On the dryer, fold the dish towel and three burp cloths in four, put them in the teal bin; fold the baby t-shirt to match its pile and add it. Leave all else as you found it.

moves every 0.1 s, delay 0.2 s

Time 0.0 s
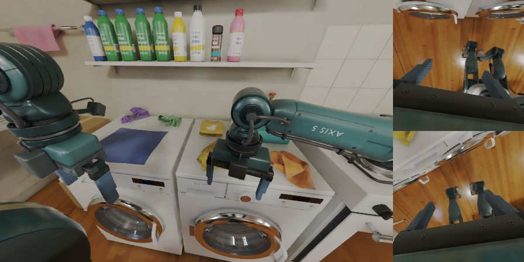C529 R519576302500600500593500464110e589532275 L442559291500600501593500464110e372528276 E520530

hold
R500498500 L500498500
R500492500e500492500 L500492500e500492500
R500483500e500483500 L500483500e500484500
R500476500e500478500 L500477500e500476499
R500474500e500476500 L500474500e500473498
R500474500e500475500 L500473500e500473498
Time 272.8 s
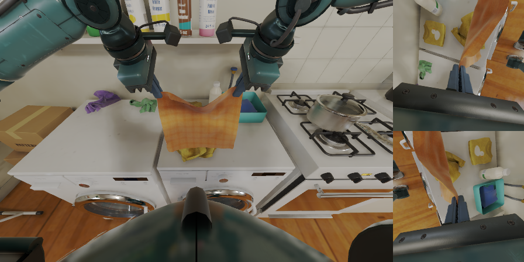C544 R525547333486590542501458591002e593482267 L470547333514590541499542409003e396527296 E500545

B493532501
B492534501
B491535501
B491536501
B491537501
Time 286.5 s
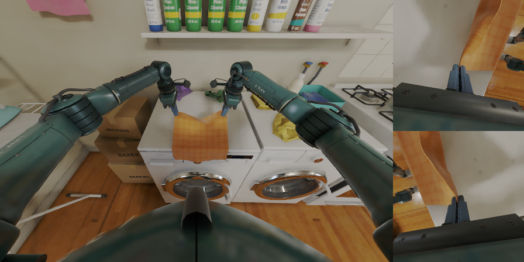C544 R529601374486599509504492600002e573555304 L471599378515599508496509400003e425548309 E500545

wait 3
R500501503 L500500503
R500501507501500500500 L500501507501500501500
R499502510502500500500 L500501510502500501500
R500502511503500500500 L500501512502499500500
R500502512503500500500 L500501513502499500500
R499501512502499500500 L500502513502500500500
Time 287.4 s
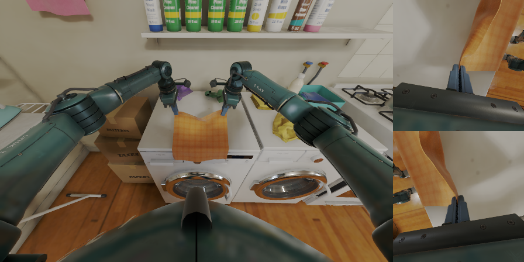C544 R529601377486599510504490599002e571555305 L471600380514599509496510401003e428547309 E500545

R499501510502499500500 L500502511502500501500
R500501508502500500500 L500501508
L500500504501500500500
R500500502
hold
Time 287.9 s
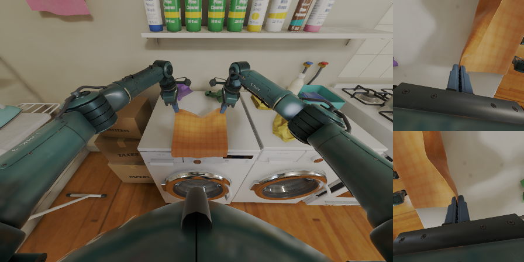C544 R529602382486598514503486599002e568554306 L471601386514598512497513401003e435546310 E500545

hold
hold
hold
hold
hold
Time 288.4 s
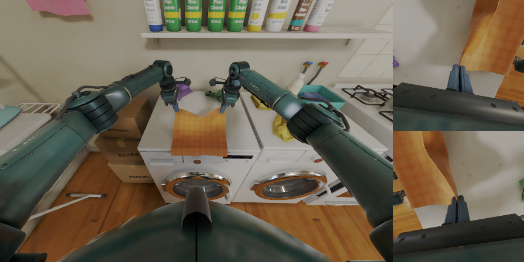C544 R529602383486598514503486599002e567553306 L471600387514598513497513401003e435546310 E500545

hold
hold
hold
hold
hold
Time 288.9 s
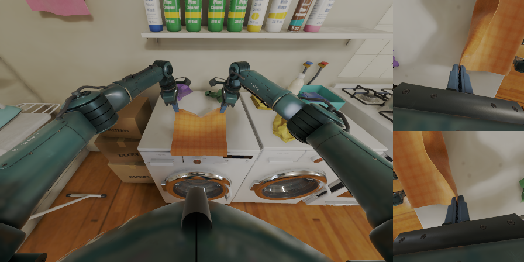C544 R529602383486598514503486599002e567553306 L471600387514598513497513401003e435546310 E500545

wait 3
R500500502501500499500 L501500501502500501500
R501500505502500497500 L501500502503500502500
R501500508503501496500 L500501503504499503500
R501500508504501495500 L500501503505499504500
R501501502504501495500 L500501499505500505500
R500501496504501496500 L499501494504500504500e484497499
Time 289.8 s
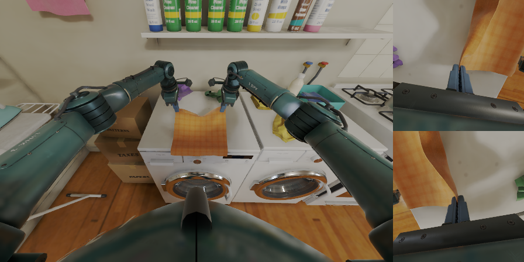C544 R530602385491598518504482598002e566553307 L471601388511598517497518402003e434547310 E500545

R501502489504501496500 L499501488504499504500e479498498
R500502483504501496500 L499501484504499503500e476500497
R500502481504501497500 L499501482504499503500
R501503480504501497500 L498501482504499503500
R501503481505500499500 L499501482505499502500
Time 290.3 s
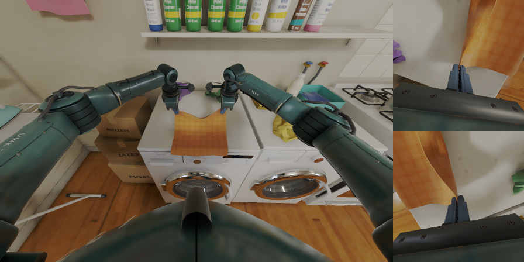C544 R529602381499597526503474597002e572555305 L471601382503597525497526403003e425546309 E500545

R500503482506499500500 L499502481507500501500
R499503482507499501500 L500502481507500500500
R499502483507500502500 L500503481507500499500
R500503483507500502500 L500504482507500499500
R500504484507499502500 L499504482506500500500
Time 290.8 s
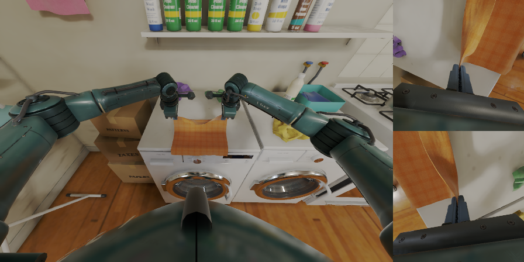C544 R529603371499593536503464593002e583560300 L471601373501593537497537407003e413547306 E500545

R500505485506499501500 L499504483506500500500
R500505486506499501500 L500505485505500500500
R500505488505499501500 L500505487505500500500
R500505489504500501500 L500504488504500500500
R500503491504500501500 L499503489503500500500
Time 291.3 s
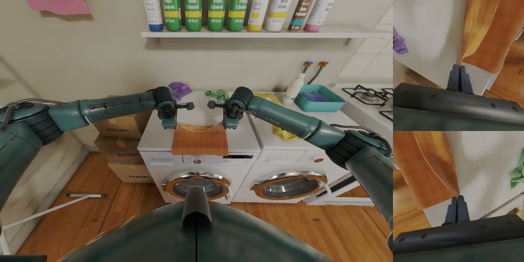C544 R529605363496588547503453588002e592564294 L470603364501588547497547412003e405549302 E500545

R499503493503499500500 L499502492503500500500
R500502496502500500500 L500501496
hold
hold
hold
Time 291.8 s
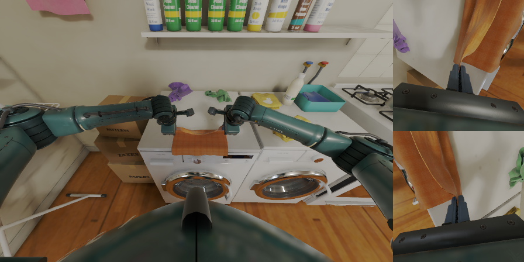C544 R529607359495586552503449586002e595566290 L470605360501586552497552414003e402550300 E500545

hold
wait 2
Re497508497
Re493519494
R500500500e490526492
Re488527492
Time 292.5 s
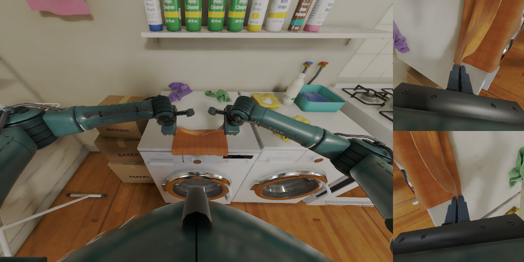C544 R529607359495586551503449586002e595568290 L470605360501586551497551414003e402551300 E500545

R500500501e486527491
Re485526491
R500500500501500500500e483525491
R501501499e489518492 L499501499501500500500
R501502497502499500500e499507494 L499503497502500500500
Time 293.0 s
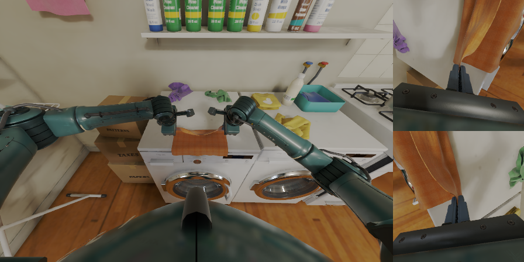C544 R529607359495586551503449586002e588581286 L470605360501586551497551414003e402550300 E500545

R501504496502499500500e507501495 L499505494503500499500
R500505494503499501500 L500506493504500499500
R500506493503499501500 L499507492504500500500
R501507492503499502500 L499507491505500500500
R502508491504499502500 L499507490506500500500
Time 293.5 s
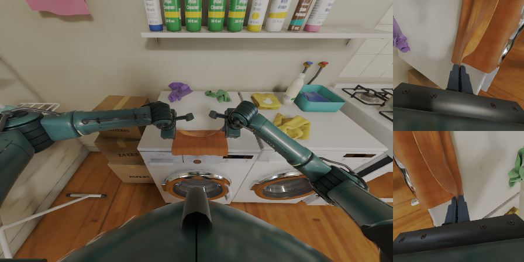C544 R529609357494584554503446584002e587586282 L470607358502584555498555416003e400552299 E500545

R502508490504499502500 L499508489506501500500
R501508490504498501500 L499509489506501499500
R501509490504498501500 L499510488506500499500
R500509489504498502500 L499510488507500500500e497506496
R501510489505498503500 L499510488508500500500e498507496
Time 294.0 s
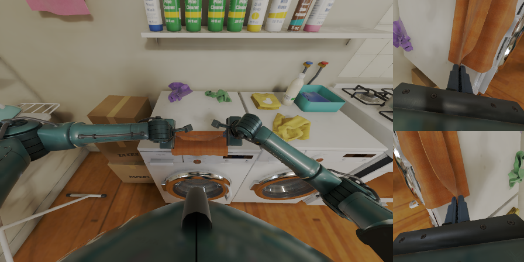C544 R530613353490580559502441581002e592589275 L469611353503577563497563423003e397556296 E500545

R501510490505498503500 L499510489508500499500e497511494
R501511491505498503500 L499511490507500499500
R501510491505498503500e506508480 L499510491507500500500
R501510492504497502500 L499510492507499500500
R501508493504498502500 L500509493506499500500
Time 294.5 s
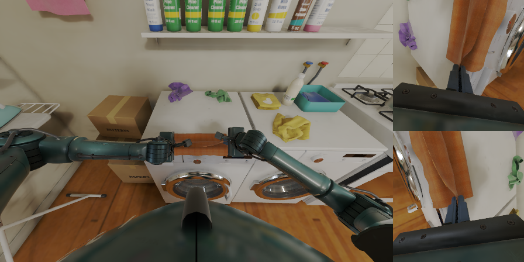C544 R530619346483574566502434575002e597592266 L469617346503567574498574433003e395561294 E500545

R500507495503498502500e508497491 L500508494505500500500
R499506496502498502500e513487501 L500506495504500500500
R501505497e518476511 L500505497503500500500
R503504498e516478511 L500503498502500500500
Re508488506
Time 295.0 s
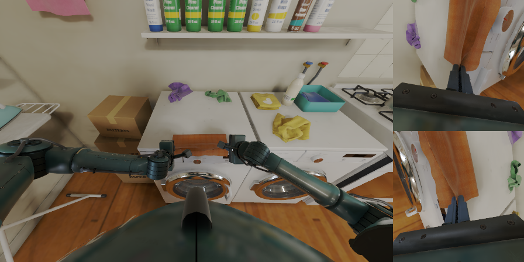C544 R530623343478569569502430571002e601592260 L468621343503560580498580440003e396566292 E500545

hold
hold
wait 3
R499500499500500501510 L500501500500500500507
R497500498500499502518 L500501499500500500517
R497501498499498503500 L500501498
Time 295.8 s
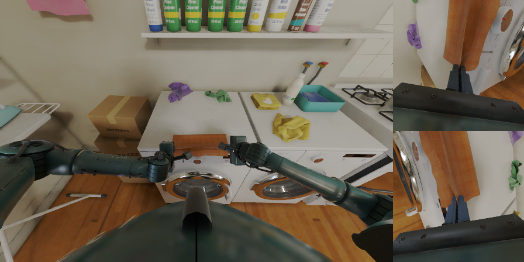C544 R531623343478569569502430571002e605586263 L468622343503559581498581441003e396567291 E500545

R498501497498498503509 L500500497500500500507
R499500493496498503500 L500501494
R500499488494497503500 L500501491
R500498486493497503500 L500500489
R500496484493497503508 L499499488500500500508
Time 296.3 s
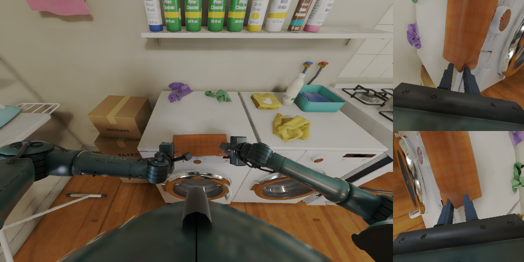C544 R529624341473570566503432574022e607585262 L468622341503559581498581441022e395568291 E500545

R501490478491497503500 L494493485498500501500
R503484473490498503504e515481497 L487484483496501501503
R503485479493499502500 L477475490495504501500
R502491489496499501503 L467471499494507501504
R501494495 L463470504493508501500
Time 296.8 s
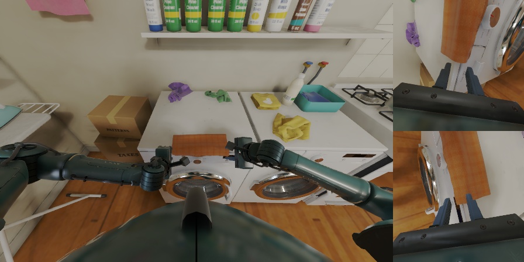C544 R530619331465577553503444583034e612579260 L466619334503561579497579439033e392566288 E500545

R502495496499500500504 L462470504492508501503
R503495495499500500500 L462470504492509501500
R503494495498500500503 L462469504493509501504
R502494495 L462469504493509501500
R502495496 L465472504494508501500
